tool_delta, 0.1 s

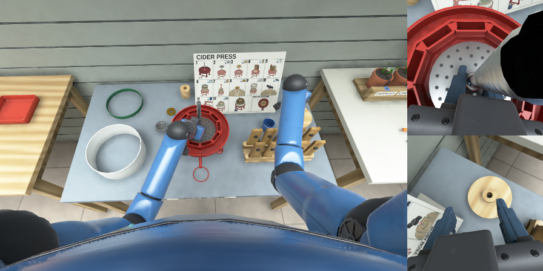R 415 679 567, 48 77 43, 67 0 -74, 65. L -16 739 446, 30 78 55, 88 0 -47, 28. Base. Camera 870, 0 88 48, 100 0 0

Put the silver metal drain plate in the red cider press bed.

R500500500 L500500499500500500513 B500500500
